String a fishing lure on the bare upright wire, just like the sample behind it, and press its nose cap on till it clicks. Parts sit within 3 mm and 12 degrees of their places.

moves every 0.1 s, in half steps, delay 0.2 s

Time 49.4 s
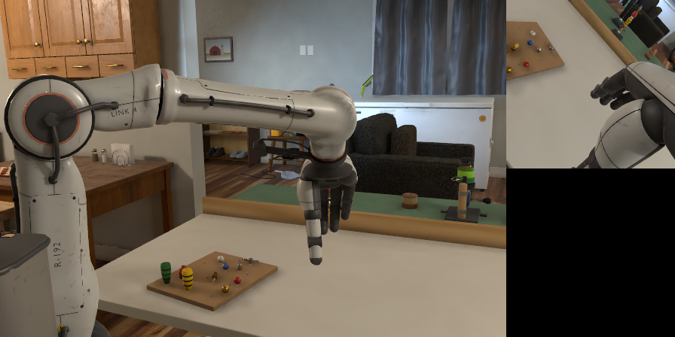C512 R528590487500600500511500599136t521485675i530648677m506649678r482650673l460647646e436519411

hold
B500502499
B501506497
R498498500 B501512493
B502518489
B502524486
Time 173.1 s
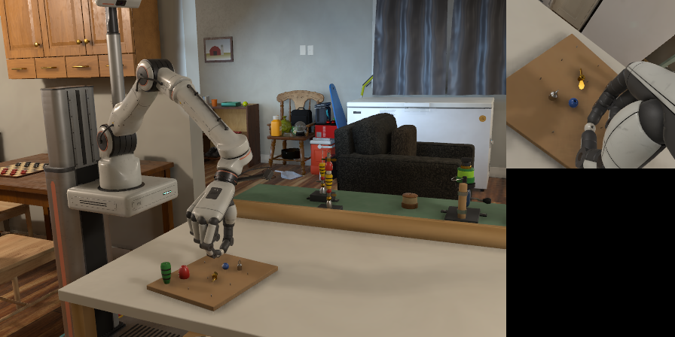C512 R474629569500600500452500412002t524549654i526582657m509563595r486560584l469557576e421513663

R544450580500488500500
R544452586502486500500
R544454588502484500500
R546456588502484500500
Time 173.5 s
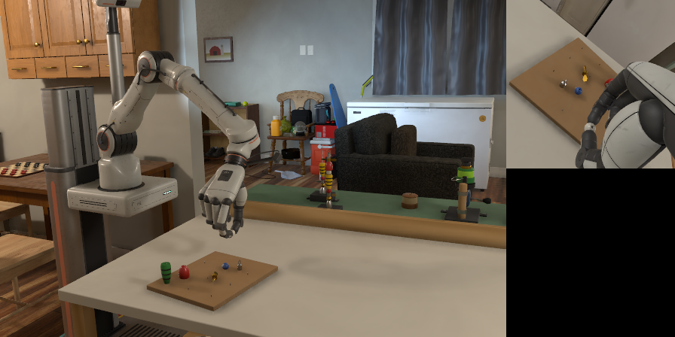C512 R481621581500600499456499410002t524549654i526582657m509563595r486560584l469557576e421506673

R546458586502484500500
R546458588502482500500
R548460588502482500500
R548462590502482500500
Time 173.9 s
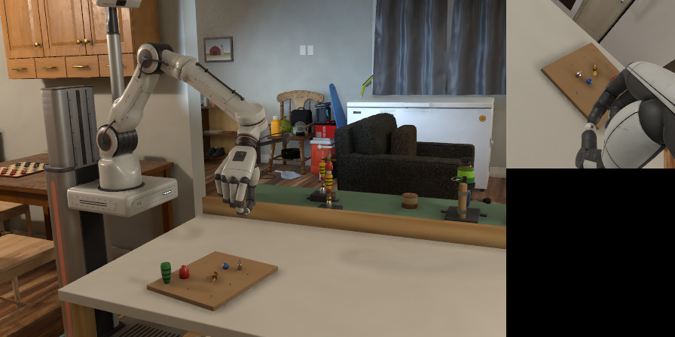C512 R492610602500600499468499405002t524549654i526582657m509563595r486560584l469557576e419500683

R548464588502480500500
R546464590502480500500
R546464590502480500500
R548466588502480500500
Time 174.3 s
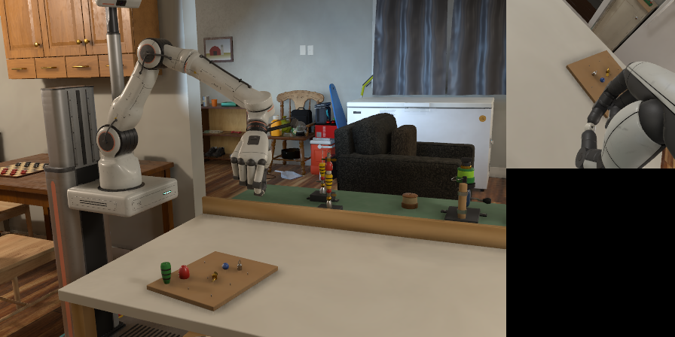C512 R503602621500600499481499402002t524549654i526582657m509563595r486560584l469557576e417496692

R548466588502480500500
R548468590502480500500
R548470590502480500500
R548472590502480500500
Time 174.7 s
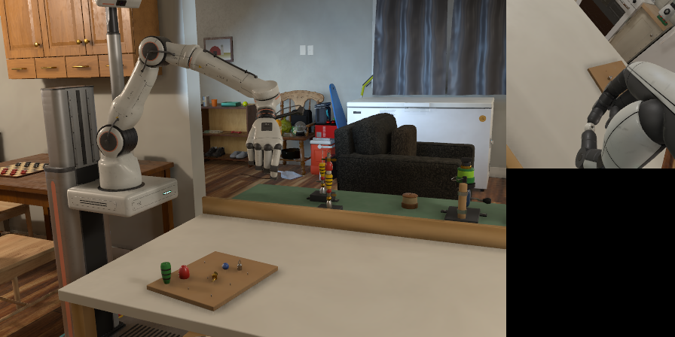C512 R514595640500600499496499400002t524549654i526582657m509563595r486560584l469557576e417494699

R548472590502480498500
R548474590502480498500
R548474590502480500500
R548476590502482500500
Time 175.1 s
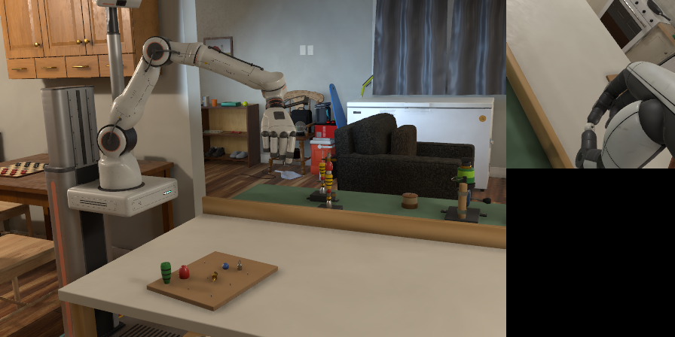C512 R525589660500600499511499401002t524549654i526582657m509563595r486560584l469557576e418494705

R548478592502482498500
R548480592502482498500
R550482590502484498500
R550486592502484500500
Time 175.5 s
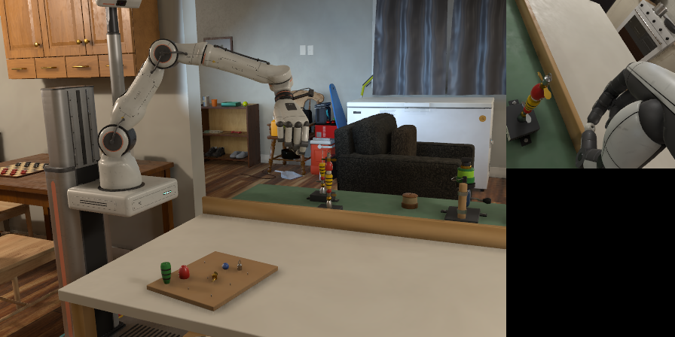C512 R536584680499600499525499403002t524549654i526582657m509563595r486560584l469557576e422497711

R550490592502484500500
R548494592502486498500t501502499i501496498m500500499
R546498588502488498500
R542502580502490498500
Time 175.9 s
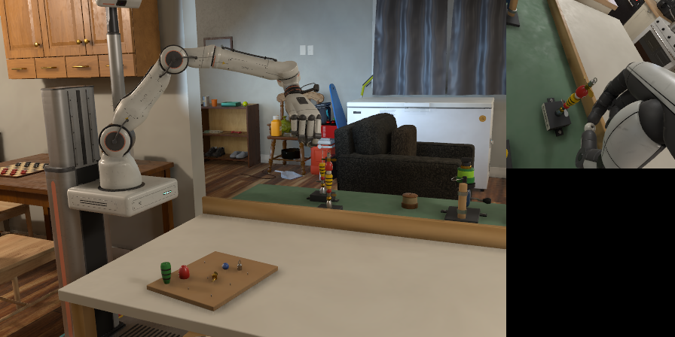C512 R547581700499600499536499407002t524549654i526582657m509563595r486560584l469557576e429502717

R532506560
R520506540
R508502518
hold
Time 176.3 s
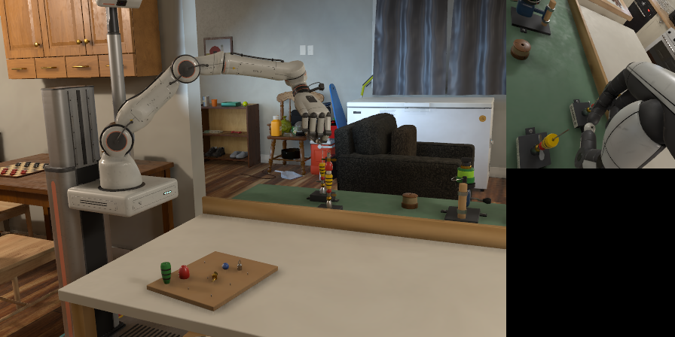C512 R556582716499600499542500409002t525548654i526581656m509563594r486560584l469557576e437511724

hold
hold
hold
hold
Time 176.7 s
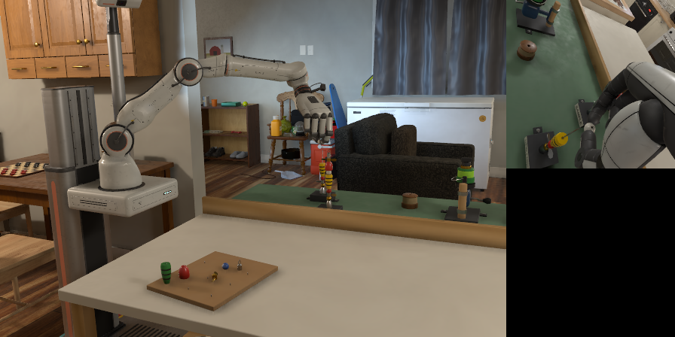C512 R558582720500600500542500409002t525548654i526581656m509563594r486560584l469557576e439513725

hold
R496496496
hold
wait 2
R506502504
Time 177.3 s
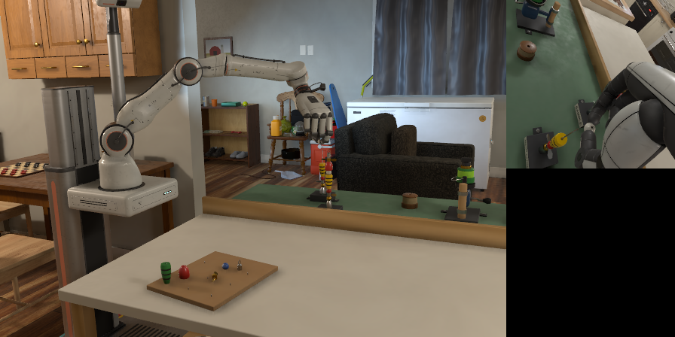C512 R558582719500600500542500409002t525548654i526581656m509563594r486560584l469557576e438512725

R512506508
R510512506
R502514502
R498512500
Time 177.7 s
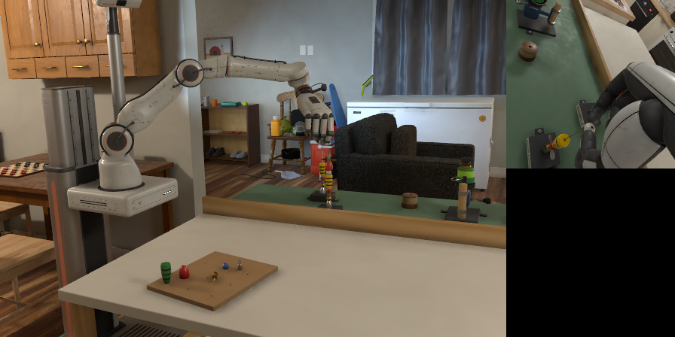C512 R560583720500600500542500409002t525548654i526581656m509563594r486560584l469557576e440515726

R496516498
R496532498
R496548498
R498556500502500494500
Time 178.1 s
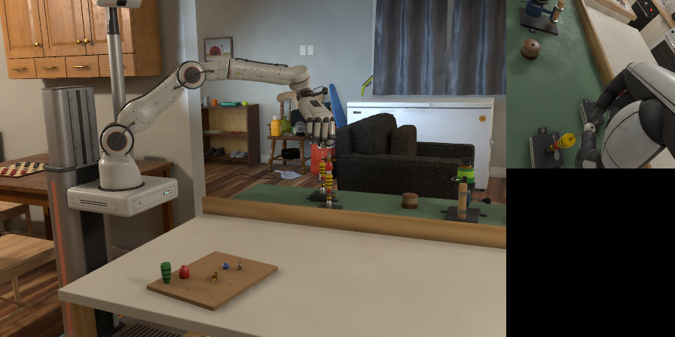C512 R561587720500600500542500409002t525548654i526581656m509563594r486560584l469557576e441516726

R496554498504500490500
R494538498506500488500
R496520498506500490500
R496504498504500494500
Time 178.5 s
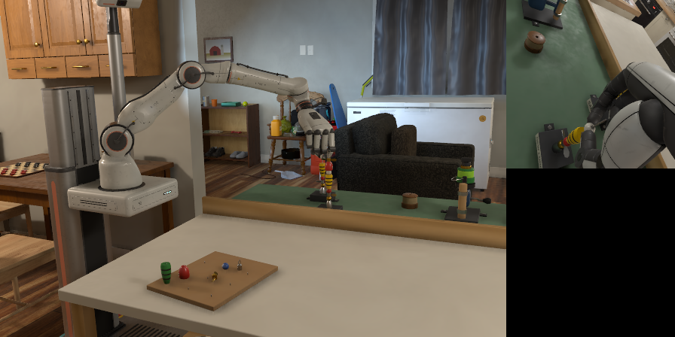C512 R561599720503600501542500409002t525548654i526581656m509563594r486560584l469557576e441515726

R496500498
R498498500500500498500
hold
hold
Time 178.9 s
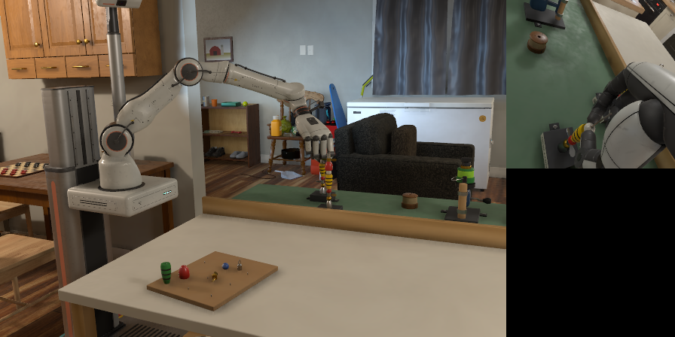C512 R561601720508600504542500409002t525548654i526581656m509563594r486560584l469557576e439513725

R496498498i500498499
R494498498t500501500i500499500
R494496498t500499500i500501500
R494496498t500498500i500501500
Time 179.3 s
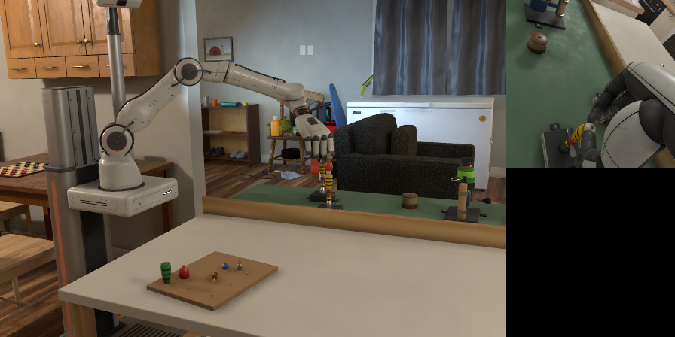C512 R561601720508600504542500409002t525548654i526581656m509563594r486560584l469557576e439513725

Rt500498500i500502500
R492494496t500497500i500503500
R480480490t500495500i499507500m500500502r500499502l500500501
R466464480t499490501i498512500m500499506r500499503l500499502
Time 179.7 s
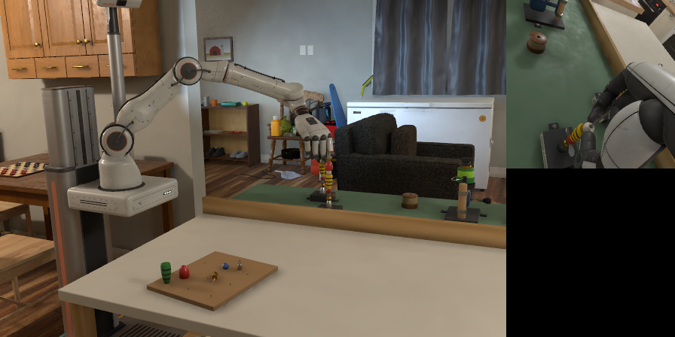C512 R560601720508600504542500409004t525547654i526582657m509563594r486560584l469557576e438512725

R450446464500496500500t499493500m500500508r499501505
R438438450500492502500m500500508r499501505l500500502
R430438436500490502500m500500505l501500502
R430446428500490502500m500500503r500500503l501500502
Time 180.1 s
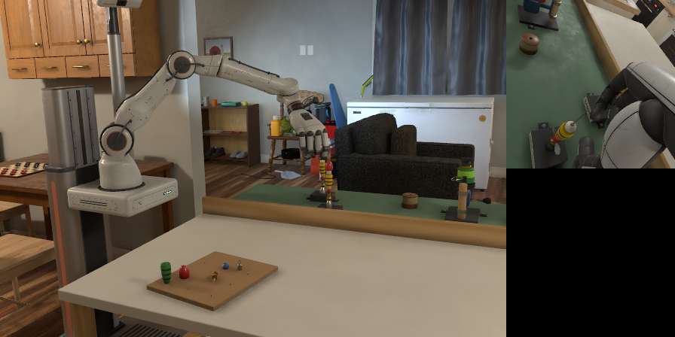C512 R554595716508600504543500410018t525538655i524594657m509562599r486559587l469557578e431505722

R432454422500488502500r500499502l501500502
R434458418498488502500m500500501l500500502
R434464412498486502500r500499501l500500502
R436472408500486502500r500499501l500500502
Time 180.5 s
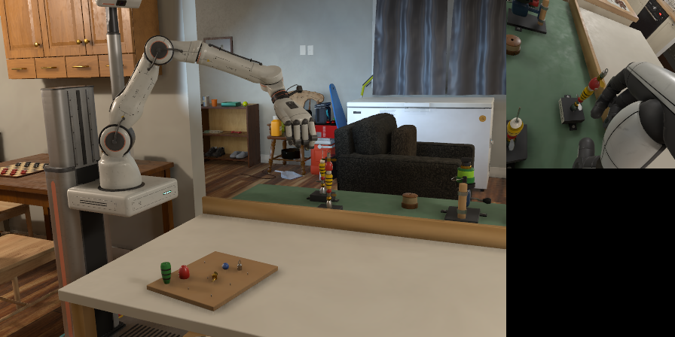C512 R539583701508600504551500414020t524537654i524596657m509562605r485559591l469557580e414492715

R438478404500486502500r500499501l501500502
R440482404498486502500r500499501
R442486404498484502500r500499501l501499501
R442490402498484502500l500499501
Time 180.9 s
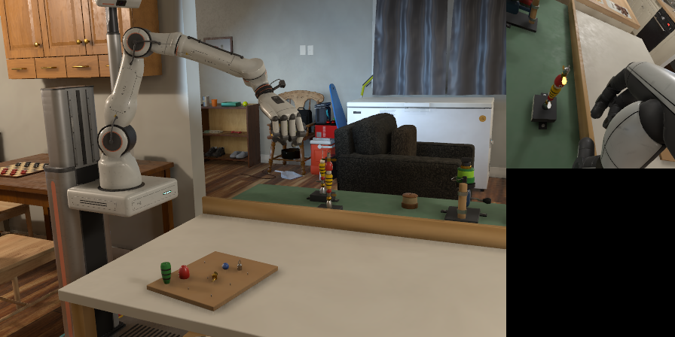C512 R526577682506600505560500420020t524537654i524596657m509562605r486558593l469557583e399485709

R444494400498484502500
R446498400498484502500
R448502400498484502500l501500501
R448504398498484502500
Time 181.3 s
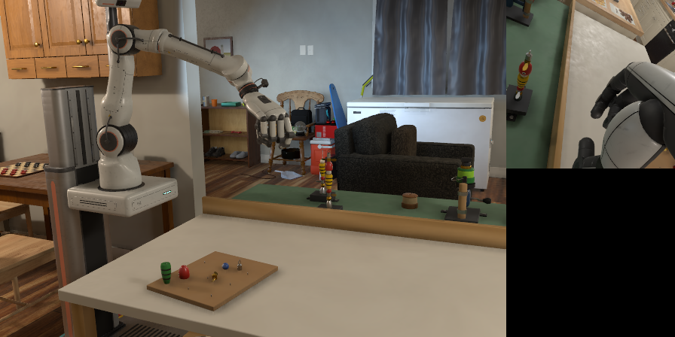C512 R515576664505600505568500427020t524537654i524596657m509562605r486557594l469556584e389483706

R448506398498482500500
R450510400498482500500
R450512400496482500500
R452516400496482502500
